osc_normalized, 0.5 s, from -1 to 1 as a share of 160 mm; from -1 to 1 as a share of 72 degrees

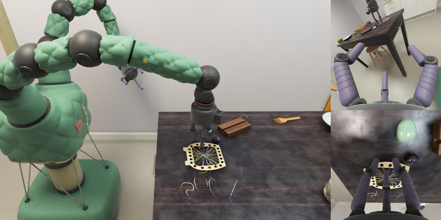R 709 -253 764, 0 0 -100, 83 56 0, 37. L 432 185 780, 47 -88 -11, -88 -47 4, 102. Camera 590 -854 1293, -1 83 -55, 100 1 -1

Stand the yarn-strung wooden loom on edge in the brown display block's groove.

[-0.001, -0.006, -0.039, 0.000, 0.002, -0.007, 0.43, 0.000, 0.000, 0.000, 0.000, 0.000, 0.000, -1.00]
